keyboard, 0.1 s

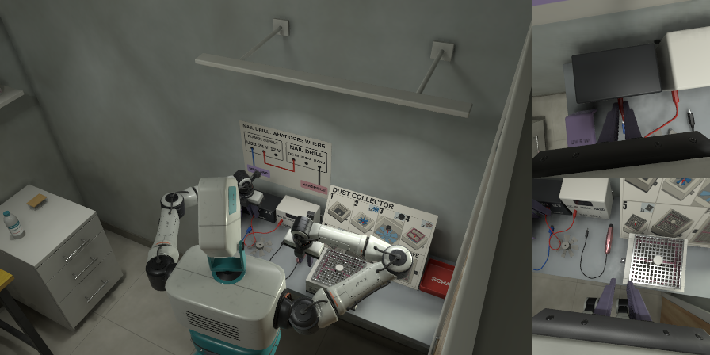R 53 1311 1071, 5 96 28, 87 9 -48, 26. L -151 1443 1457, 11 97 20, 88 0 -47, 11. Base. Camera 1494, -4 65 76, 100 7 0

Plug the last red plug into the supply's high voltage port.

L> a1 s2 x11
